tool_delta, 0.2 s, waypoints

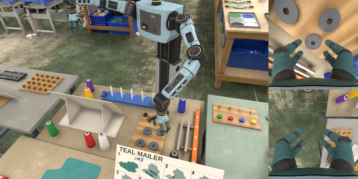R -483 558 1429, 0 100 0, -29 0 -96, 49, tips 19 -33 131, 19 33 131, -19 33 131, -19 -33 131. L 97 912 725, 0 100 0, -43 0 90, 59, tips 18 38 131, 19 -37 131, -19 -38 131, -19 38 131. Base. Camera 968, -4 64 77, 100 7 0

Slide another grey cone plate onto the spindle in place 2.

R500500500500500500501t500500500i500500500m500500500r500500500 L500500521500500500501t500500500i500500500m500500500r500500500 B500500500
